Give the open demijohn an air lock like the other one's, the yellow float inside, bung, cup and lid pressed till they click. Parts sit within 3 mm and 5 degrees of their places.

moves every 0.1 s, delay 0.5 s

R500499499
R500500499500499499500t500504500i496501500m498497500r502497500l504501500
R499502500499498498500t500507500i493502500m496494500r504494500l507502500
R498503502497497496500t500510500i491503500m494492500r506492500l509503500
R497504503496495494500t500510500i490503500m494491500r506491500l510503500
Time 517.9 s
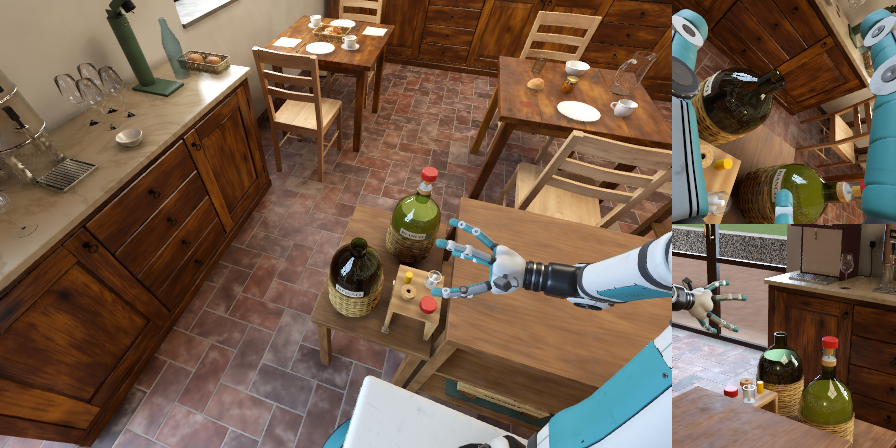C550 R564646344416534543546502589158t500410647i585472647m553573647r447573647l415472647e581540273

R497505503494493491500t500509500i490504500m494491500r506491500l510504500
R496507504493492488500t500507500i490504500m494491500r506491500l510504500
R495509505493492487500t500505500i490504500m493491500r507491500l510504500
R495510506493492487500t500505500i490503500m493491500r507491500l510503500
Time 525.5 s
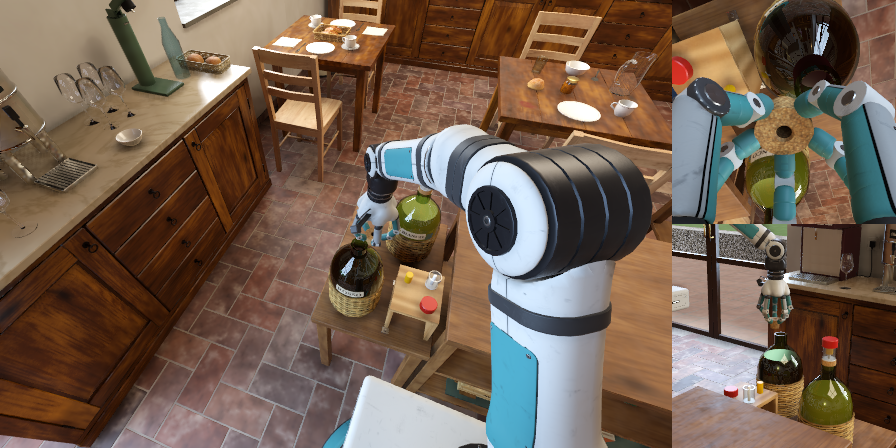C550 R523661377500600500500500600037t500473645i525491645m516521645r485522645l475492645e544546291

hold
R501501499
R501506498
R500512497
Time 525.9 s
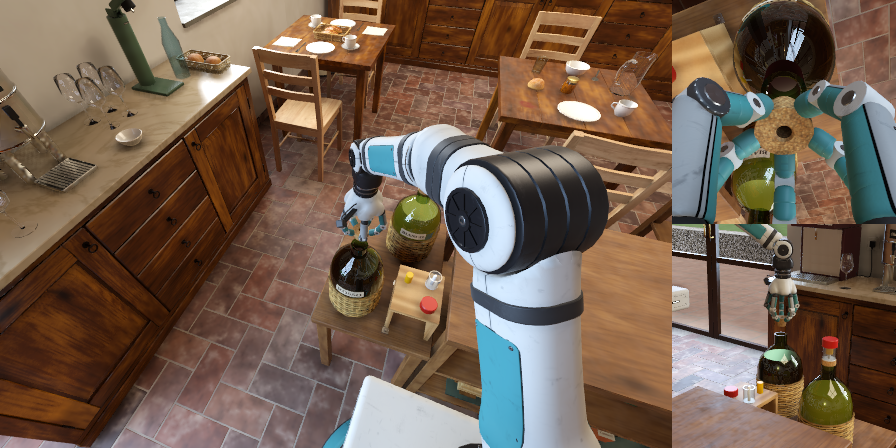C550 R517662380500600500500500600037t500473645i525491645m516521645r485522645l475492645e540549294

R500515497
R500516498
R500513499
R501510498
R501509498
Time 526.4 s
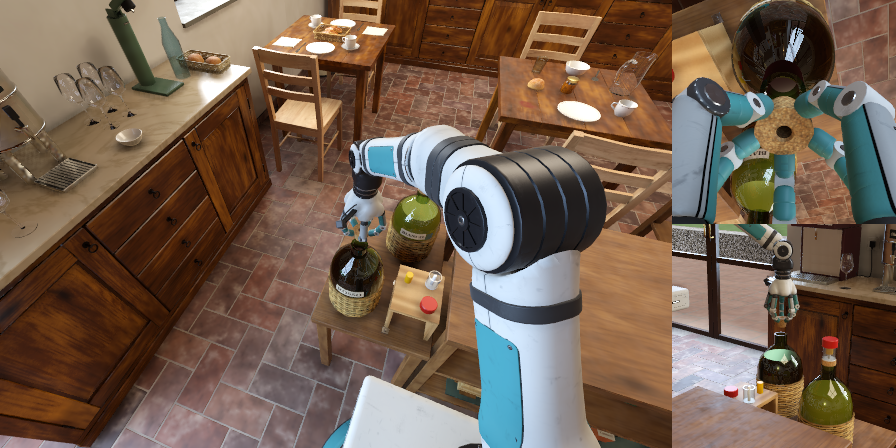C550 R517664380500600500500500600037t500473645i526492645m516521645r485522645l475492645e540549295

R501510498
R501510498m476470473r521468474l536509475
R501509498
R501511498
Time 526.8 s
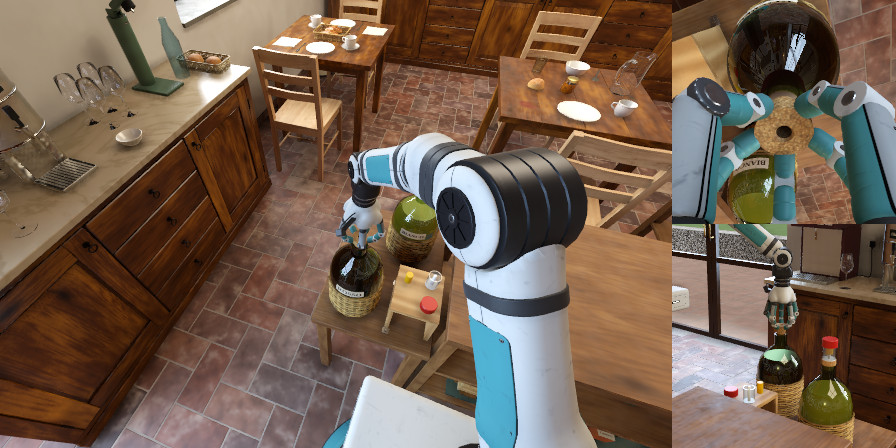C550 R516671379500600500500500600037t500473645i526492645m516521645r485522645l475492645e539552297

R501514498
R501518497i464512474m478469474r523470474l536512474
R501521497
hold
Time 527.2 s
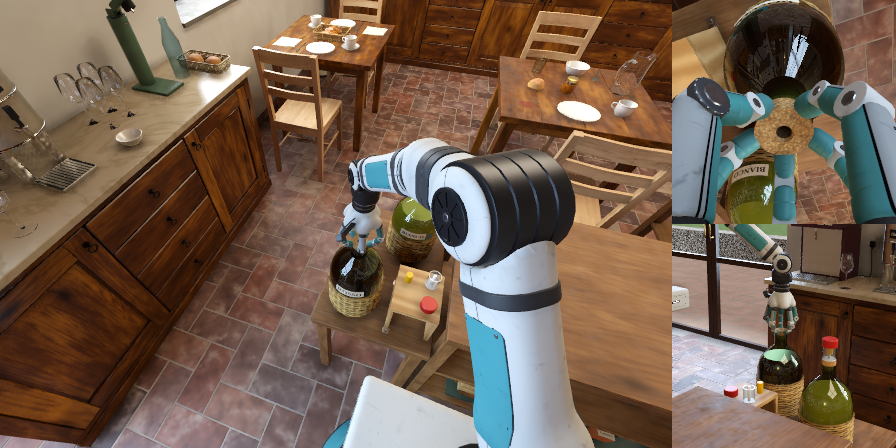C550 R517675379500600500500500600037t500473645i525491645m516521645r485521645l475492645e539553299

hold
hold
R501516497
R501512498t500520489i471509483m482475482r518475482l529509483
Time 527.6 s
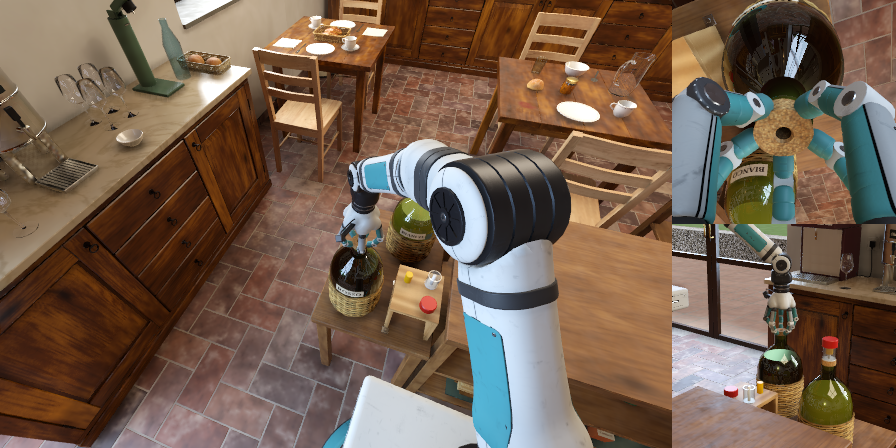C550 R516676381500600501500499600037t500473644i525492644m515521644r484521645l475491644e538554300

R501507498t500507497i489503496m493491496r507491496l511503496
R500504499t500499500i499500500m500500501r500500501l501500500
R500503498i500501500m500501500r500501500l500501500
R501503498i500501500l500500499
R501502498t500500499i500500499m500500499r500500499
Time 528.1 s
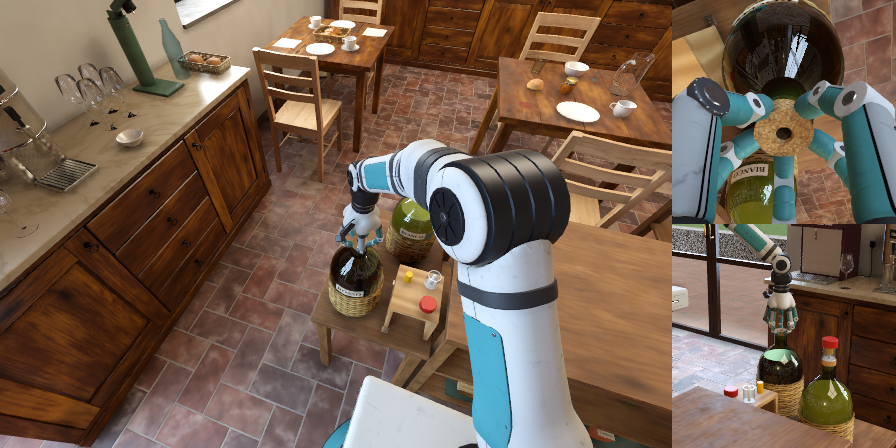C550 R516675380500600501500499600037t500473644i525492644m515521644r484521645l475492644e538554300

R501499499t500498499i502499499m502502499r499502499l499500499
R501491498t500497500i503499500m503503500r499503500l498499500
R502482498t500497500i503499500r499503500
R510477497t500499500m501501500r499501500
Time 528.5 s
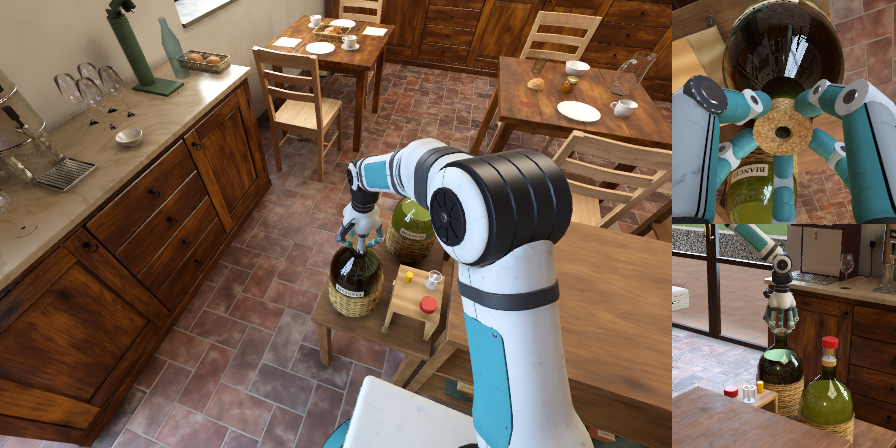C550 R516675380500600500500500600041t500471645i527491645m516523645r483523646l472491645e538553299

R521477495t500499501i502499501m501501501r498502501l498500501
R535483493t500498501i502499501m502502501r498502501l497500501
R546492492t500498502i503499501l497499501
R550503492t500498501i502499501m502502501r499502501l497499501
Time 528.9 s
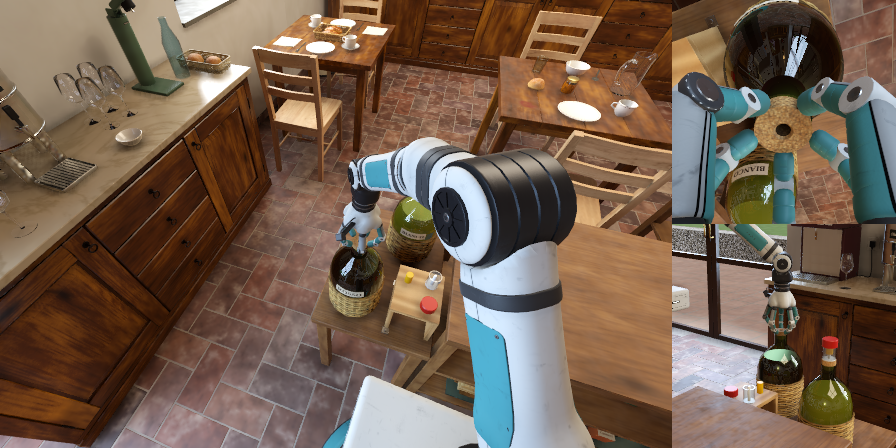C550 R517673379500600500500500600046t500469644i529491645m518525645r482525645l471490645e539553298

R550511492t500498501i502500501
R548519491
R546524491
R544528492
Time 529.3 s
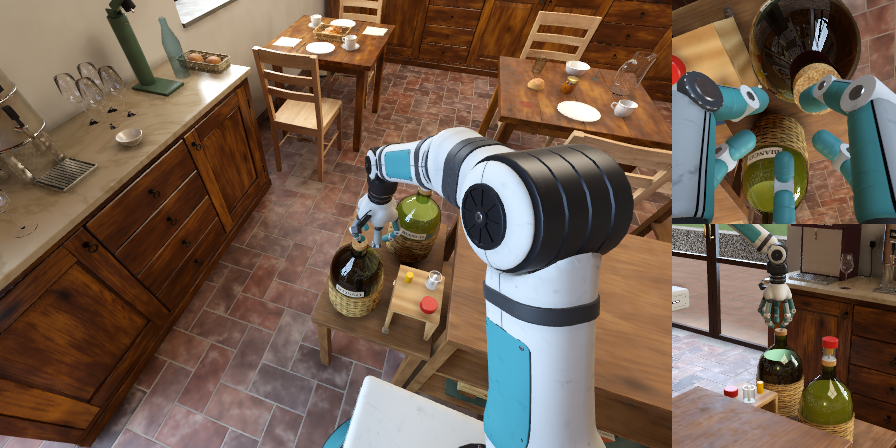C550 R528665378500600500500500600050t500467645i531490645m519527646r480527646l469490645e544548293

R542530492
R539534493
R536536493
R532536494
